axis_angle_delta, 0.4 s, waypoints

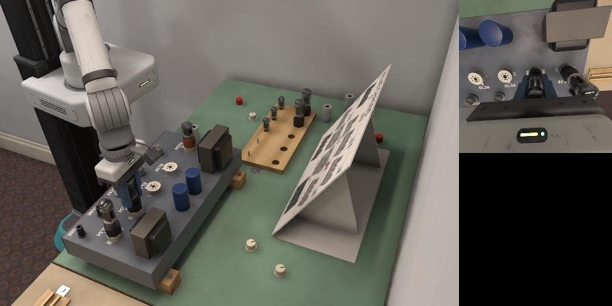R 543 -318 139, 0 0 -100, 15 -99 0, 27. Base. Camera 1132 -745 795, -47 63 -62, 83 56 -6

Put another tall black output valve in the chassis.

position: 0.0 0.0 0.2; rotation: 0.02 0.08 -1.00 0.5; gripper: 4.0
